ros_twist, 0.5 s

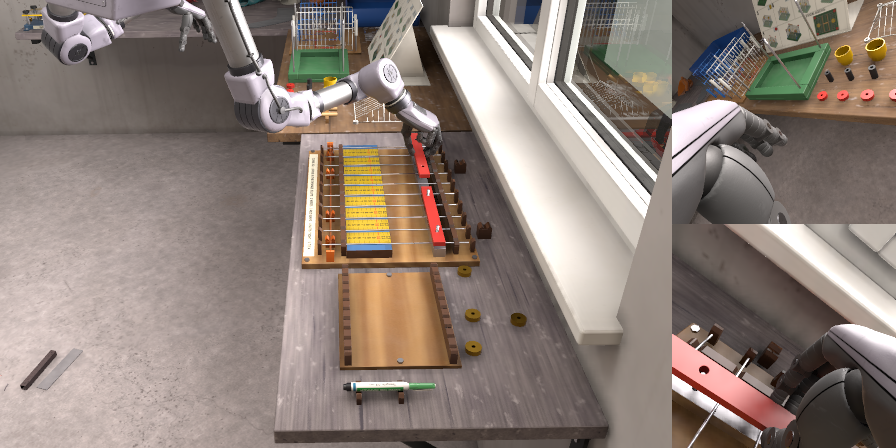R 504 -403 59, 3 2 -100, 64 -77 0, 19, tips 15 28 124, 22 62 125, 5 62 125, -12 42 56, -28 40 52. L 487 386 190, 0 0 -100, -100 0 0, 96, tips 15 12 123, 26 -105 124, 5 -106 125, -16 -106 122, -40 -102 103. Base. Camera -720 -1145 743, 65 54 -53, 63 -78 -1

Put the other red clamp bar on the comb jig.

right_twist: {linear: {x: -0.001, y: 0.000, z: -0.025}, angular: {x: 0.00, y: 0.00, z: 0.00}}
right_gripper: {position: 0.004}
right_thumb: {thumb_x: 0.001, thumb_y: -0.002, thumb_z: 0.001}
right_index: {index_x: 0.000, index_y: 0.000, index_z: 0.000}
right_middle: {middle_x: 0.000, middle_y: 0.000, middle_z: 0.000}
right_ring: {ring_x: 0.000, ring_y: 0.000, ring_z: 0.000}
right_little: {little_x: 0.000, little_y: 0.002, little_z: -0.002}
left_twist: {linear: {x: 0.000, y: 0.000, z: 0.000}, angular: {x: 0.00, y: 0.00, z: 0.00}}
left_gripper: {position: 0.096}
left_thumb: {thumb_x: 0.000, thumb_y: 0.000, thumb_z: 0.000}
left_index: {index_x: 0.000, index_y: 0.000, index_z: 0.000}
left_middle: {middle_x: 0.000, middle_y: 0.000, middle_z: 0.000}
left_ring: {ring_x: 0.000, ring_y: 0.000, ring_z: 0.000}
left_little: {little_x: 0.000, little_y: 0.000, little_z: 0.000}
cmd_vel: {linear: {x: 0.000, y: 0.000}, angular: {z: 0.000}}
